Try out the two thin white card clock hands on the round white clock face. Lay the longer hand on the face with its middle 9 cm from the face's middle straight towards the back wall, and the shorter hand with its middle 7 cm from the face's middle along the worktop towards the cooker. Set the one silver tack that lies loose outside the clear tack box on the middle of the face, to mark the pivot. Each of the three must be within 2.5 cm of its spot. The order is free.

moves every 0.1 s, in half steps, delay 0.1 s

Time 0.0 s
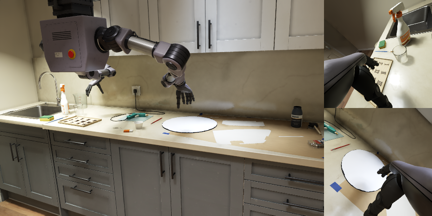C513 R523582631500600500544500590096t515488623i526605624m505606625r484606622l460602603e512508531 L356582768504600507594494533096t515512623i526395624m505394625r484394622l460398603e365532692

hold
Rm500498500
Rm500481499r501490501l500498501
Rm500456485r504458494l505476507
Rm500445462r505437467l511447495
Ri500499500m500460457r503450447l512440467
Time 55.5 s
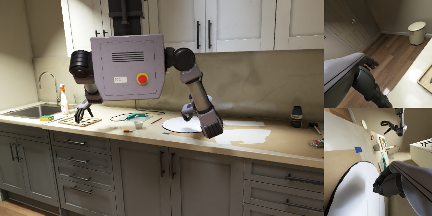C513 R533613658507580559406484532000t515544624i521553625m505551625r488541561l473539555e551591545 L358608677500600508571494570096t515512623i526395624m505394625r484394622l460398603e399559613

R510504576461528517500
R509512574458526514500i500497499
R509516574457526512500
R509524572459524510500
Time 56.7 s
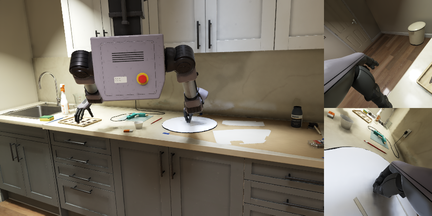C513 R537625690500600500430500572000t515544624i521553625m505551625r488541561l473539555e536575596 L358608677500600508571494570096t515512623i526395624m505394625r484394622l460398603e399559613

R501504503
R501506504i500498499m500497499
R501504504t500499500i500501500m500501500r500500501l500500501
Rt500491500i501509501m500509500r500499503l500499503
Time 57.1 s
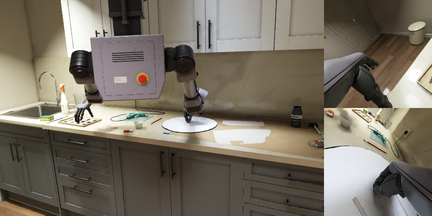C513 R537625690500600500430500572000t515544624i521553625m505551626r488541561l473539555e536575597 L358608677500600508571494570096t515512623i526395624m505394625r484394622l460398603e399559613

R500502500t500485500i501515501m500513500r500499505l500499504
Rt500486500m500513500
Ri501505499m500507500
hold
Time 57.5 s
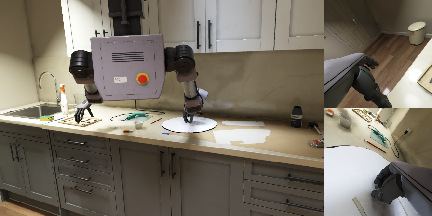C513 R537626690500600500430500572021t515530624i522567626m505565625r489540566l473538559e536574597 L358608677500600508571494570096t515512623i526395624m505394625r484394622l460398603e399559613

hold
hold
hold
R500498500
hold
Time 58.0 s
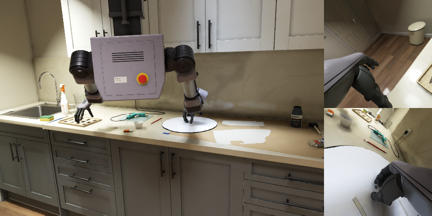C513 R537626690500600500430500572023t515528624i522566625m505566625r489540566l473538559e536574597 L358608677500600508571494570096t515512623i526395624m505394625r484394622l460398603e399559613

R500498500
R500496500
R500492500
R501486498
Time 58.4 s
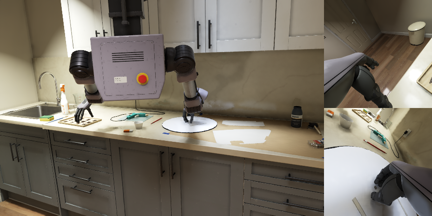C513 R537625690500600500430500572023t515528624i522566625m505566625r489540566l473538559e536574597 L358608677500600508571494570096t515512623i526395624m505394625r484394622l460398603e399559613

R501480496504502499500
R500470492511502497500
R498462487518500497500
R498452480526498498500
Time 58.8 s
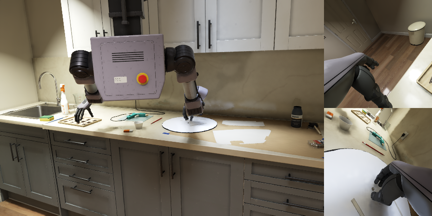C513 R537620689502600506431497572023t515528624i522566625m505566625r489540566l473538559e536577594 L358608677500600508571494570096t515512623i526395624m505394625r484394622l460398603e399559613

R498446474532500497500
R498442466539500497500
R495444461543500497500
R494446458541500496500
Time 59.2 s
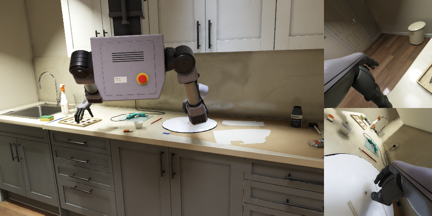C513 R537608684504595531430481569023t515528624i522566625m505566625r489540566l473538559e540585580 L358608677500600508571494570096t515512623i526395624m505394625r484394622l460398603e399559613

R495450456539498495500
R496454459535498496500
R495460461528500498500
R495468469519500500500
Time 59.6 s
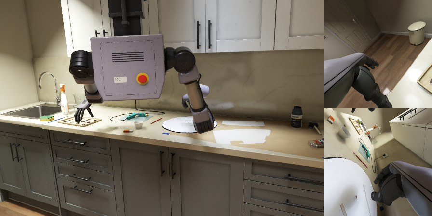C513 R536597676507583555429466562023t515528624i522566625m505566625r489540566l473538559e544591563 L358608677500600508571494570096t515512623i526395624m505394625r484394622l460398603e399559613

R496480478511500499500
R499488489506500500500
hold
hold
